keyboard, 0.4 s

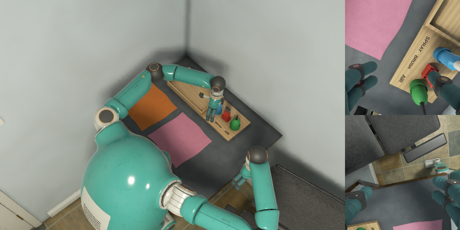R 296 1323 537, 0 100 -1, -86 0 -51, 87, tips 0 -53 145, 12 51 146, -12 51 146. L 188 1389 933, 0 100 -1, 41 0 91, 74, tips 0 46 145, 12 -45 147, -12 -45 146. Base. Camera 1550, -1 83 55, 100 2 0

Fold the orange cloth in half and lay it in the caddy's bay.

B -7 2 13.2
